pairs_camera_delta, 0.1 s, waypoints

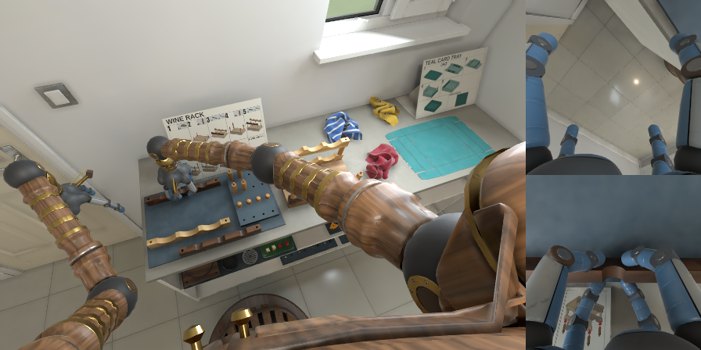R -345 66 1037, 1 56 83, -90 -36 25, 42, tips 0 -31 179, 31 0 179, 0 31 179, -31 0 179. L -639 156 875, 0 56 83, 95 -25 17, 195, tips 0 110 179, 110 0 179, 0 -110 179, -110 0 179. Base. Head -18 56. Camera 941, 0 -55 -83

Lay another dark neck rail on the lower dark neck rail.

R: position x=-1 y=+2 z=+2 rotation rx=+0.4 ry=+0.0 rz=+0.2 grip=-8 thumb thumb_x=+0 thumb_y=+4 thumb_z=+0 index index_x=-5 index_y=+0 index_z=+0 middle middle_x=+0 middle_y=-5 middle_z=+0 ring ring_x=+5 ring_y=+0 ring_z=+0 | L: position x=+0 y=+0 z=+0 rotation rx=+0.0 ry=-0.1 rz=+0.0 | base forward=+0 left=+1 turn_left=+0.0
